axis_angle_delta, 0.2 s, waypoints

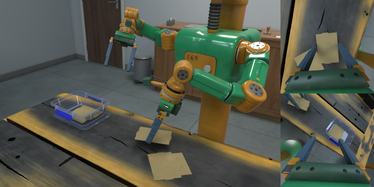R 319 -259 184, 57 19 -80, 57 -79 22, 80. L 427 11 47, 17 -32 -93, -89 -45 0, 75. Camera 926 401 474, -68 -60 -42, -66 75 0

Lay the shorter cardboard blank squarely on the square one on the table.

right position: 0.0 0.0 0.0; rotation: -0.70 -0.68 -0.21 0.1
left position: 1.0 1.5 0.1; rotation: -0.02 0.02 1.00 18.3; gripper: 6.9
